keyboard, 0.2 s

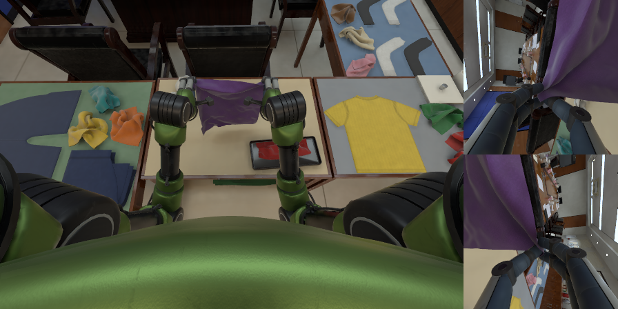R 119 504 453, 0 28 96, 9 -96 28, 0, tips 0 -5 146, 12 4 147, -12 3 147. L -136 504 453, 1 28 96, 7 96 -28, 0, tips 0 6 146, 12 -4 148, -12 -1 147. Base. Head 0 69. Camera 1638, 0 93 36, 100 0 0

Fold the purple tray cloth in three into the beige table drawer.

-
